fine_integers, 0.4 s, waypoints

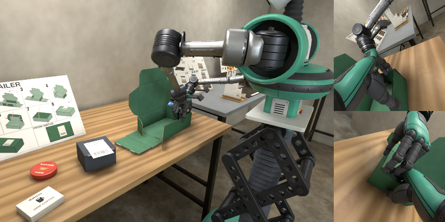R 475 -102 813, 1 9 -100, -2 100 9, 5, tips 15 47 122, 21 66 125, 4 68 125, -13 67 122, -27 68 109. L 422 -59 863, 7 -26 -96, -31 91 -27, 75, tips 14 11 123, 24 -81 125, 6 -77 124, -10 -40 67, -22 -39 60. Base. Camera -142 920 1308, 54 -76 -36, -80 -60 6
47510,-10167,81306,-267,31308,1451,477,1539,4715,12186,2075,6602,12532,360,6782,12476,-1281,6725,12154,-2673,6813,10920,42200,-5870,86291,-4980,30423,-4252,7505,1371,1103,12250,2394,-8105,12513,588,-7699,12353,-1015,-4031,6662,-2152,-3862,5980,0,0,0

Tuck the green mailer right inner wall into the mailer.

47473,-10146,80795,-300,31333,1543,0,1705,5945,11620,2096,5560,12235,340,6666,12434,-1214,6498,12081,-2648,6745,10913,42149,-5639,86484,-4772,29967,-3966,5823,178,249,12284,2323,-7841,12498,644,-7941,12562,-1021,-4121,6694,-2125,-3862,5982,7,-6,3
